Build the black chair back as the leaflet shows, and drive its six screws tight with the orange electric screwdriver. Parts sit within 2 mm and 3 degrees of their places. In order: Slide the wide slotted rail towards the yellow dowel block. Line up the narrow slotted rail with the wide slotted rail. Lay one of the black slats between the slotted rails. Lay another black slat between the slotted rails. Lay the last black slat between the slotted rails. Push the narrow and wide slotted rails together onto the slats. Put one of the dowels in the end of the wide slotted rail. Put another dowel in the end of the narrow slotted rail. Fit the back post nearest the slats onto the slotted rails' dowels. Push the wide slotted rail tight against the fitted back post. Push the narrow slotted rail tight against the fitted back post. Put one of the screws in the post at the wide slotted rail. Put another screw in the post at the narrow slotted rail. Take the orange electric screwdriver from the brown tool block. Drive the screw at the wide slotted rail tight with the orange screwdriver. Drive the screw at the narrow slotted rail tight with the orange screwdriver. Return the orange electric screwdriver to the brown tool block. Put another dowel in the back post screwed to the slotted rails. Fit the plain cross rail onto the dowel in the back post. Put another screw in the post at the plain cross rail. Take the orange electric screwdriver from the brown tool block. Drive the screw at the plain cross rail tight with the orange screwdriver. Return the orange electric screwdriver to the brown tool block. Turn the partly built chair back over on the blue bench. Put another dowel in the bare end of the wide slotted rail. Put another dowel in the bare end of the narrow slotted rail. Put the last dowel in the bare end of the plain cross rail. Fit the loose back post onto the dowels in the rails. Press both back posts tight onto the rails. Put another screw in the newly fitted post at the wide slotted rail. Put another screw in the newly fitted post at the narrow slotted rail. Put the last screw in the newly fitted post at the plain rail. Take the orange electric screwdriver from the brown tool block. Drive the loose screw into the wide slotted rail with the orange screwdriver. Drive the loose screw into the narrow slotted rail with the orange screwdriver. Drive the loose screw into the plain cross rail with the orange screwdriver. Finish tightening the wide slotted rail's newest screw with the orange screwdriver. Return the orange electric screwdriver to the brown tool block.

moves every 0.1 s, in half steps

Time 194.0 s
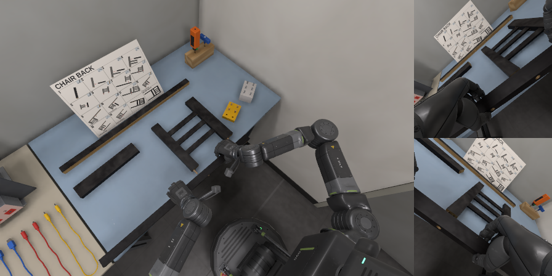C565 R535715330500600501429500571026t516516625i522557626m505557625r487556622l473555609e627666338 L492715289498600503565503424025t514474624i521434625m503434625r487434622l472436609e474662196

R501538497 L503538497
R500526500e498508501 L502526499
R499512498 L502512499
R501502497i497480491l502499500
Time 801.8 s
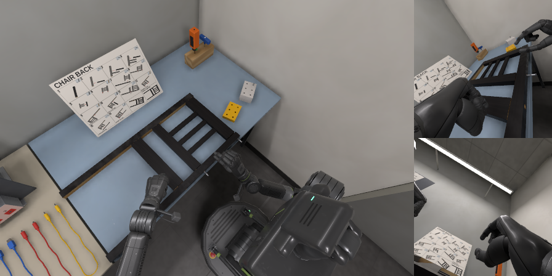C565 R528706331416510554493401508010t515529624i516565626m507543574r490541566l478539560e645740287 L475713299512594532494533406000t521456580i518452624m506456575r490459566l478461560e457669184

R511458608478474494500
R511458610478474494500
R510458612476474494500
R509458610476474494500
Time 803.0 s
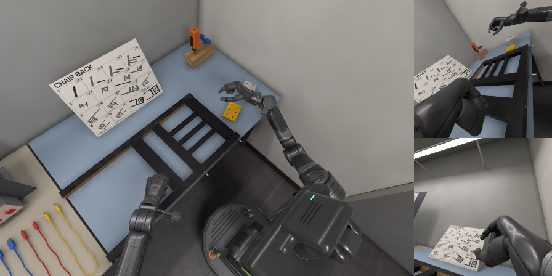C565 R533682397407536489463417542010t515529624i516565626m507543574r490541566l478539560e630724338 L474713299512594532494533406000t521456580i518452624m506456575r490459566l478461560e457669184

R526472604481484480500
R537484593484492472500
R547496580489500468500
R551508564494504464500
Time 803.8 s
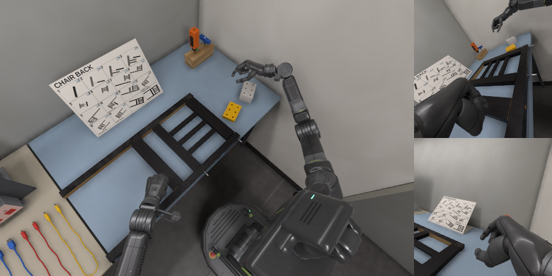C565 R553686424432572485433447553010t515529624i516565626m507543574r490541566l478539560e635697357 L474713299512594532494533406000t521456580i518452624m506456575r490459566l478461560e458669184

R547522526505512464500
R548522528502512462500
R548524528502512462500
R548522528505512464500
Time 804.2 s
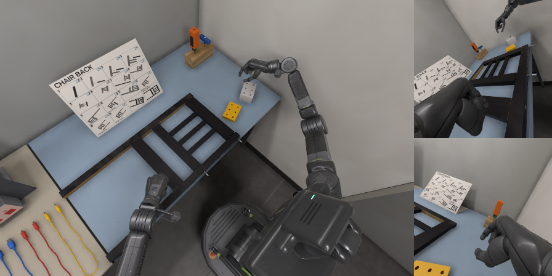C565 R564692430452587492426465558010t515529624i516565626m507543574r490541566l478539560e639689359 L474713299512594532494533406000t521456580i518452624m506456575r490459566l478461560e458669184

R547524526505512464500
R547524526505514464500 L501498497
R547524526503512464500
R548524528503512464500
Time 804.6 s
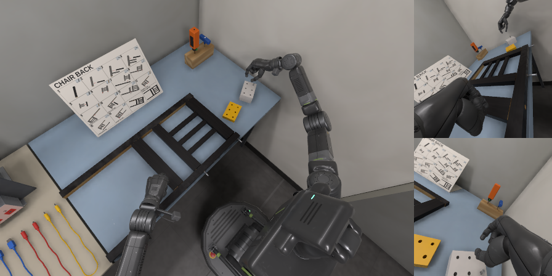C565 R575698437476597497425483564010t515529624i516565626m507543574r490541566l478539560e640684360 L474713299512594532494533406000t521456580i518452624m506456575r490459566l478461560e457669184

R545524527505512464500
R543524526504512466500
R532516520502510473500
R520508512502506482500
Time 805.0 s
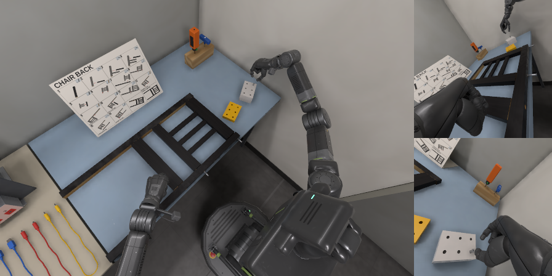C565 R584703442497600500428498570010t515529624i516565626m507543574r490541566l478539560e637680362 L474713299512594532494533406000t521456580i518452624m506456575r490459566l478461560e457669184

R510502504503502490500
hold
hold
hold
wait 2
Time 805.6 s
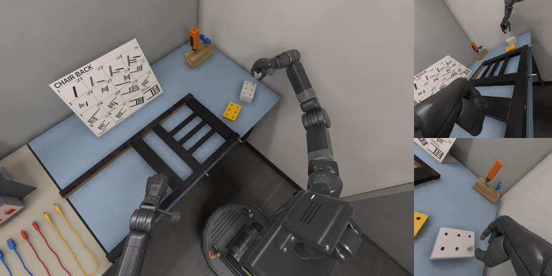C565 R585703443500600500429500570010t515529624i516565626m507543574r490541566l478539560e637680362 L474713299512594532494533406000t521456580i518452624m506456575r490459566l478461560e458669184

R498496494 L500498496
L500498494
hold
hold
hold
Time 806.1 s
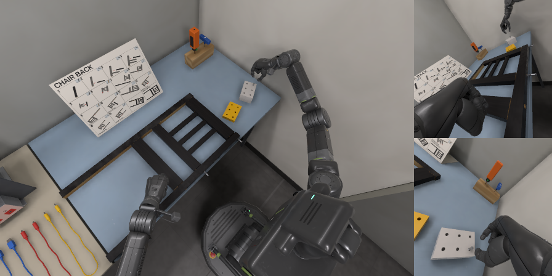C565 R585703442500600500429499570010t515529624i516565626m507543574r490541566l478539560e637680362 L474713299512594532494533406000t521456580i518452624m506456575r490459566l478461560e458669183

R501518497
R501538497
R501546497
R501542497e511510496
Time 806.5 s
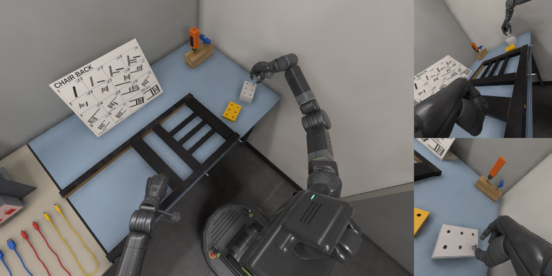C565 R585710443500600500429500570010t515529624i516565626m507543574r490541566l478539560e638683361 L474713299512594532494533406000t521456580i518452624m506456575r490459566l478461560e458669183

R500534496500502500500
R501524497
R499512498500500500500
hold
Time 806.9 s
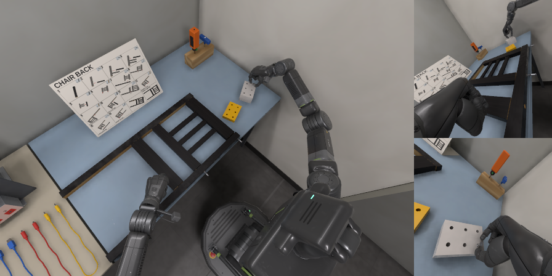C565 R585716443500600500429500570010t515529624i516565625m507543574r490541566l478539560e640684360 L474713299512594532494533406000t521456580i518452624m506456575r490459566l478461560e458669183

hold
R500500496i499501500
hold
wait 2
Rt500504500i501495500
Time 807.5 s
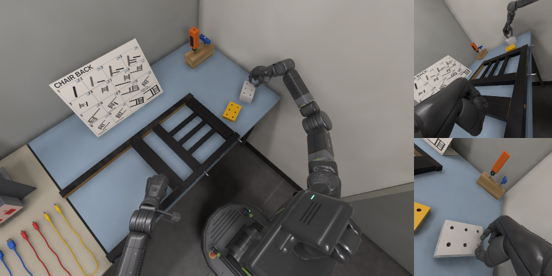C565 R585716442500600500429499570010t515529624i515565625m507543574r490541566l478539560e640684360 L474713299512594532494533406000t521456580i518452624m506456575r490459566l478461560e458669183

hold
Ri501495500
Rt499503500i500494500
Rt499503500i500494500
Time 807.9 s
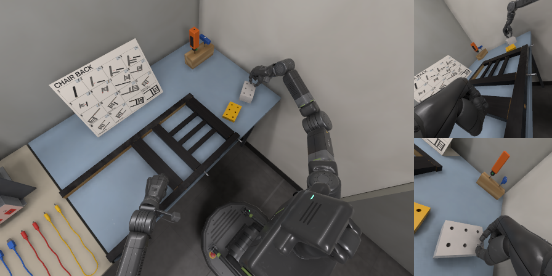C565 R585716442499600500429499570004t515533624i516561626m507543574r490541566l478539560e640684360 L474713299512594532494533406000t521456580i518452624m506456575r490459566l478461560e458669183

Ri501494500
Rt500503500i501493499
Rt500504500i501493499
Rt501500500
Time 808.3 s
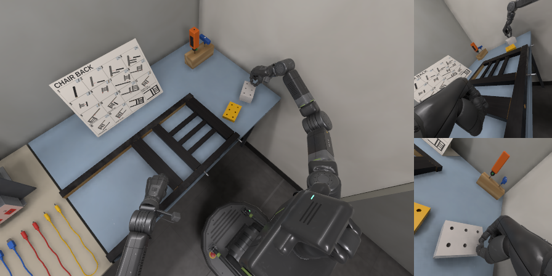C565 R585716442499600500429499570000t515536624i516555626m507543574r490541566l478539560e640684360 L474713299512594532494533406000t521456580i518452624m506456575r490459566l478461560e458669183

Rt501503499i501495498m500500499r500500499l501501499
Rt501507497i502491496m500500497r500500497l501500497
Rt500509497i501493497
Ri501493498m500500497r500500497l501500497
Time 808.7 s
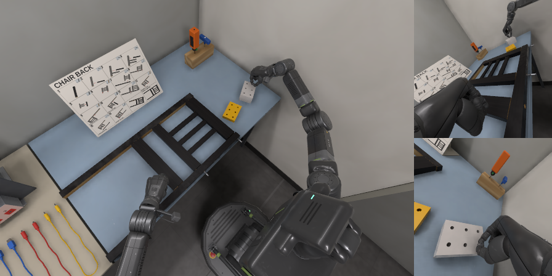C565 R585716442500600500429500570000t515536624i517553625m507543572r490541565l479539558e640684360 L474713299512594532494533406000t521456580i518452624m506456575r490459566l478461560e458669183

Rm500500497r500500497l501500497
Rt501508498m500500497
Rm500500497r500500497l500500498
Rm500500497r500500497l500500498
